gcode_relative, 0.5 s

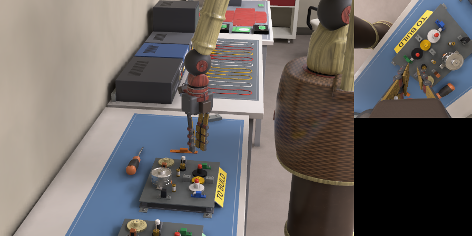R 408 269 109, 0 0 -100, 55 83 0, 23. Base. Camera -22 1661 847, 31 -86 -41, -94 -34 0

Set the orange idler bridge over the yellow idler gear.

G91 G1 X29.0 Y-43.0 Z2.5 A-0.1 B-0.1 C-42.8 S23.0
